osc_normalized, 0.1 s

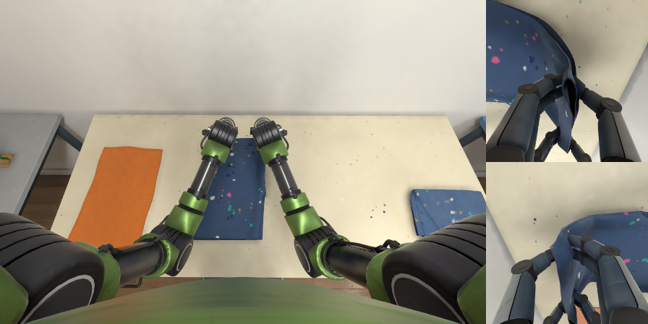R 574 -71 939, 13 0 -99, -99 0 -13, 2, tips 0 -10 143, 12 9 145, -12 8 145. L 574 60 940, 13 0 -99, 99 -1 13, 0, tips 0 11 144, 12 -6 146, -12 -7 146. Base. Head 0 63. Camera 97 0 1724, 45 0 -89, 0 -100 0

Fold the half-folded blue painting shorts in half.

[-0.037, 0.001, 0.026, 0.006, -0.011, -0.007, 1.00, 0.000, 0.000, 0.000, 0.000, 0.000, 0.000, 0.000, 0.000, 0.000, -0.037, 0.000, 0.026, -0.001, -0.017, 0.006, 1.00, 0.000, 0.000, 0.000, 0.000, 0.000, 0.000, 0.000, 0.000, 0.000, 0.000, 0.000, 0.000, 0.000, 0.000]
